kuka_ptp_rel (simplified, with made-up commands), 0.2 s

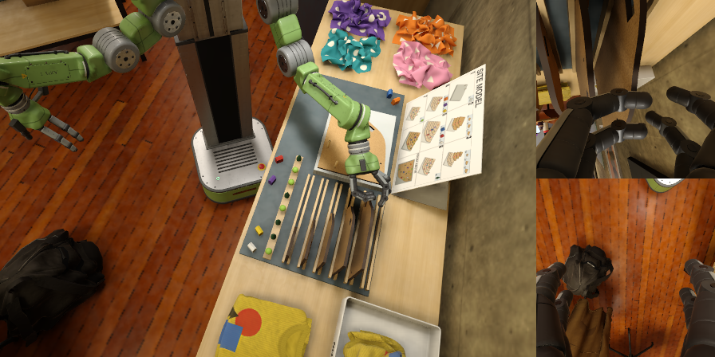R joints 62 -21 89 49 107 162 -12, 268 -550 222, 0 0 -100, 54 84 0, 126, tips 18 -74 147, 18 74 147, -18 74 147, -18 -74 147. L joints 13 2 33 71 32 -60 -111, 712 286 169, 83 -3 -56, 22 94 27, 18, tips 18 50 138, 18 16 122, -18 15 123, -18 32 147. Torso joints 784. Base. Camera 943 -100 1028, -41 14 -90, 29 96 1

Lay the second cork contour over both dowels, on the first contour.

R: PTP_REL {A1 0.05, A2 -0.01, A3 0.01, A4 0.00, A5 0.03, A6 -0.01, A7 -0.03}
L: PTP_REL {A1 -0.69, A2 0.91, A3 -0.69, A4 -1.10, A5 -0.91, A6 1.25, A7 0.17}
L: GRIP(17.6)
